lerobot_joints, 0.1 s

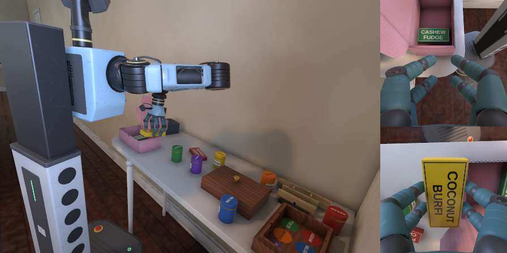R joints 100 52 -112 137 93 -75 10, 286 -141 887, -16 3 -99, 32 95 -2, 49, tips 19 -31 131, 19 34 131, -19 34 131, -19 -32 131. L joints 106 74 -120 115 129 -64 8, 371 186 926, -20 -61 -77, -95 31 0, 20, tips 19 18 131, 19 -18 131, -19 -18 131, -19 18 131. Torso joints 672. Base. Camera -398 -661 1217, 86 41 -32, 46 -88 10
{"right_j1.pos": 99.7, "right_j2.pos": 52.4, "right_j3.pos": -111.8, "right_j4.pos": 136.5, "right_j5.pos": 93.0, "right_j6.pos": -75.5, "right_j7.pos": 10.1, "right_grip.pos": 44, "right_thumb_x.pos": 18.6, "right_thumb_y.pos": -31.0, "right_thumb_z.pos": 131.0, "right_index_x.pos": 18.6, "right_index_y.pos": 34.4, "right_index_z.pos": 131.2, "right_middle_x.pos": -18.6, "right_middle_y.pos": 34.0, "right_middle_z.pos": 131.2, "right_ring_x.pos": -18.6, "right_ring_y.pos": -31.6, "right_ring_z.pos": 131.2, "left_j1.pos": 106.0, "left_j2.pos": 73.5, "left_j3.pos": -119.7, "left_j4.pos": 115.3, "left_j5.pos": 129.1, "left_j6.pos": -63.8, "left_j7.pos": 7.7, "left_grip.pos": 18, "left_thumb_x.pos": 18.6, "left_thumb_y.pos": 17.9, "left_thumb_z.pos": 131.1, "left_index_x.pos": 18.6, "left_index_y.pos": -18.0, "left_index_z.pos": 130.6, "left_middle_x.pos": -18.6, "left_middle_y.pos": -18.0, "left_middle_z.pos": 130.6, "left_ring_x.pos": -18.6, "left_ring_y.pos": 18.1, "left_ring_z.pos": 130.6, "t1.pos": 672.2, "forward.pos": 0.0, "left.pos": 0.0, "turn_left.pos": 0.0}

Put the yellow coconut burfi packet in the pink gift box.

{"right_j1.pos": 98.7, "right_j2.pos": 34.2, "right_j3.pos": -109.6, "right_j4.pos": 130.3, "right_j5.pos": 88.2, "right_j6.pos": -73.4, "right_j7.pos": 22.5, "right_grip.pos": 31, "right_thumb_x.pos": 18.6, "right_thumb_y.pos": -20.9, "right_thumb_z.pos": 129.1, "right_index_x.pos": 18.6, "right_index_y.pos": 18.9, "right_index_z.pos": 128.4, "right_middle_x.pos": -18.6, "right_middle_y.pos": 18.5, "right_middle_z.pos": 128.4, "right_ring_x.pos": -18.6, "right_ring_y.pos": -17.6, "right_ring_z.pos": 128.4, "left_j1.pos": 106.2, "left_j2.pos": 73.7, "left_j3.pos": -119.6, "left_j4.pos": 115.4, "left_j5.pos": 129.2, "left_j6.pos": -64.0, "left_j7.pos": 7.7, "left_grip.pos": 18, "left_thumb_x.pos": 18.6, "left_thumb_y.pos": 17.7, "left_thumb_z.pos": 131.0, "left_index_x.pos": 18.6, "left_index_y.pos": -18.3, "left_index_z.pos": 130.6, "left_middle_x.pos": -18.6, "left_middle_y.pos": -18.3, "left_middle_z.pos": 130.6, "left_ring_x.pos": -18.6, "left_ring_y.pos": 18.3, "left_ring_z.pos": 130.6, "t1.pos": 671.0, "forward.pos": 0.0, "left.pos": 0.0, "turn_left.pos": 0.0}
